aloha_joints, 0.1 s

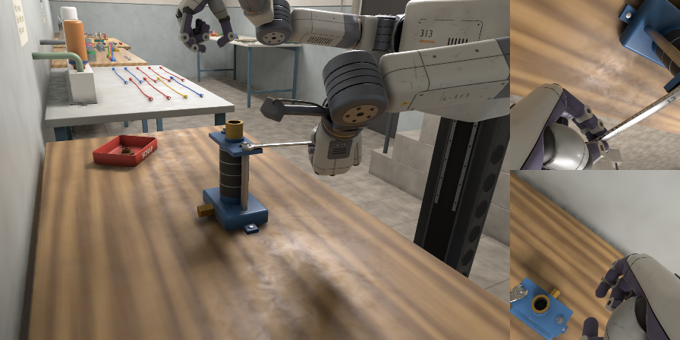R joints 93 22 -59 63 70 -93 40, 683 -118 1070, -21 20 -96, 98 4 -21, 14, tips 17 26 107, 17 67 108, 6 43 74, -10 41 66, -22 39 59. L joints 92 28 -103 60 144 -87 88, 568 62 925, -52 -84 -13, 2 -17 99, 0, tips 16 -39 124, 23 -52 126, 7 -53 125, -10 -43 56, -22 -42 50. Torso joints 595. Base. Camera 1021 542 1136, -51 -77 -38, -84 55 3
[1.613, 0.485, -1.799, 1.050, 2.506, -1.526, 1.539, 0.00, 0.016, -0.039, 0.124, 0.023, -0.052, 0.126, 0.007, -0.053, 0.125, -0.010, -0.043, 0.056, -0.022, -0.042, 0.050, 1.619, 0.376, -1.024, 1.099, 1.218, -1.632, 0.690, 0.15, 0.017, 0.026, 0.107, 0.017, 0.067, 0.108, 0.006, 0.043, 0.074, -0.010, 0.041, 0.066, -0.022, 0.039, 0.059, 0.595, 0.000, 0.000, 0.000]

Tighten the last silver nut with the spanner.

[1.601, 0.438, -1.794, 0.936, 2.497, -1.632, 1.453, 0.00, 0.022, -0.069, 0.109, 0.019, -0.034, 0.116, 0.005, -0.039, 0.117, -0.011, -0.043, 0.056, -0.022, -0.042, 0.050, 1.620, 0.374, -1.024, 1.100, 1.217, -1.633, 0.692, 0.15, 0.017, 0.026, 0.107, 0.017, 0.068, 0.108, 0.007, 0.043, 0.074, -0.010, 0.040, 0.066, -0.021, 0.039, 0.059, 0.595, 0.000, 0.000, 0.000]
